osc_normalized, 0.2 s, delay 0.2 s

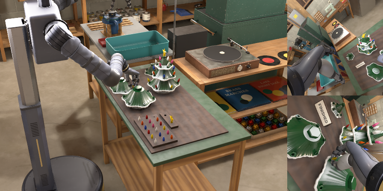R 507 -1 875, 2 -33 -94, 89 44 -14, 7, tips 15 35 124, 24 56 125, 6 58 125, -10 43 57, -22 41 51. L 520 241 1308, 0 0 -100, -100 0 0, 96, tips 15 12 123, 21 -106 124, 4 -106 125, -13 -107 122, -28 -104 102. Base. Camera -143 -1928 2037, 30 80 -52, 94 -35 -1

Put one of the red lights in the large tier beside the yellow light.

[0.001, 0.009, 0.019, 0.000, 0.000, 0.000, 0.68, 0.000, 0.000, 0.000, 0.000, 0.019, -0.001, 0.000, 0.000, 0.000, 0.000, -0.007, 0.013, 0.000, -0.014, 0.008, 0.000, 0.000, 0.000, 0.000, 0.000, 0.000, -1.00, 0.000, 0.000, 0.000, 0.000, 0.000, 0.000, 0.000, 0.000, 0.000, 0.000, 0.000, 0.000, 0.000, 0.000, 0.000, 0.000, 0.000, 0.000]
